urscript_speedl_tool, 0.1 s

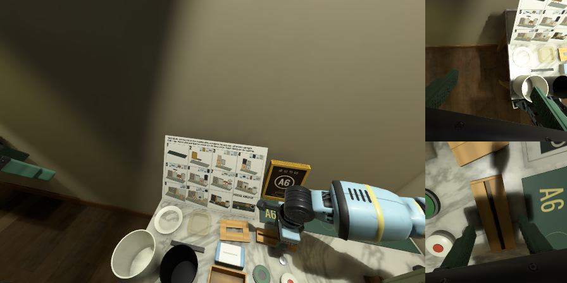R 231 590 217, 0 100 0, 23 0 97, 64. L -388 239 224, 19 91 37, 89 0 -45, 110. Base. Camera 632, 0 62 79, 100 0 0

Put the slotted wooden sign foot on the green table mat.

speedl(in_tool([0.001, -0.001, 0.094, 0.00, 0.00, 0.00]), a=5) # right
rq_move(106) # right
speedl(in_tool([0.000, 0.000, 0.000, 0.00, 0.00, 0.00]), a=5) # left
rq_move(0) # left
set_base([0.000, 0.000, 0.00])
